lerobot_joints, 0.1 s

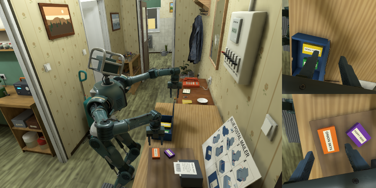R joints 111 58 -113 109 99 -82 127, 431 -269 109, 0 0 -100, 98 20 0, 66. L joints 99 31 -78 78 98 -104 -42, 527 155 234, 0 -10 -100, 100 -1 0, 44. Torso joints 376. Base. Camera 565 -1049 856, -23 87 -44, 97 22 -7
{"right_j1.pos": 110.8, "right_j2.pos": 57.6, "right_j3.pos": -113.1, "right_j4.pos": 109.5, "right_j5.pos": 98.9, "right_j6.pos": -81.6, "right_j7.pos": 127.5, "right_grip.pos": 60, "left_j1.pos": 99.0, "left_j2.pos": 31.3, "left_j3.pos": -78.2, "left_j4.pos": 77.5, "left_j5.pos": 98.2, "left_j6.pos": -103.6, "left_j7.pos": -41.9, "left_grip.pos": 40, "t1.pos": 376.5, "forward.pos": 0.0, "left.pos": 0.0, "turn_left.pos": 0.0}

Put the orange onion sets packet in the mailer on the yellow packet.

{"right_j1.pos": 105.7, "right_j2.pos": 57.4, "right_j3.pos": -114.5, "right_j4.pos": 109.4, "right_j5.pos": 94.6, "right_j6.pos": -76.9, "right_j7.pos": 128.0, "right_grip.pos": 60, "left_j1.pos": 99.0, "left_j2.pos": 31.3, "left_j3.pos": -78.1, "left_j4.pos": 77.6, "left_j5.pos": 98.2, "left_j6.pos": -103.6, "left_j7.pos": -41.9, "left_grip.pos": 40, "t1.pos": 376.4, "forward.pos": -0.1, "left.pos": 0.2, "turn_left.pos": 0.0}
